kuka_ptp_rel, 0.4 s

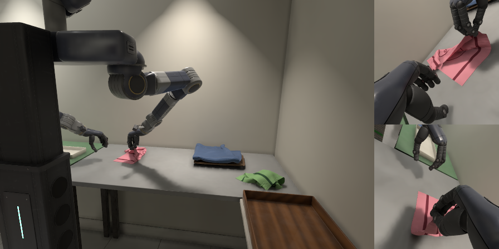R joints 33 90 -132 90 -9 7 92, 479 -47 874, 7 16 -98, 40 90 17, 0, tips 15 53 118, 21 57 124, 5 58 124, -13 54 121, -28 56 109. L joints 61 77 -128 106 3 -20 77, 467 146 869, 19 -15 -97, -83 51 -24, 45, tips 15 -17 124, 21 -77 125, 4 -77 125, -13 -77 122, -28 -79 109. Torso joints 625. Base. Camera -603 -515 1259, 97 14 -21, 15 -99 2

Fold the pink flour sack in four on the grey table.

R: PTP_REL {A1 12.37, A2 -6.03, A3 2.39, A4 3.81, A5 -1.37, A6 -5.72, A7 -3.57}
L: PTP_REL {A1 -17.79, A2 5.91, A3 -2.85, A4 -8.60, A5 11.78, A6 2.04, A7 0.23}
L: GRIP(43.3)
L: SET_middle({middle_x 0.0, middle_y 0.8, middle_z 0.0})
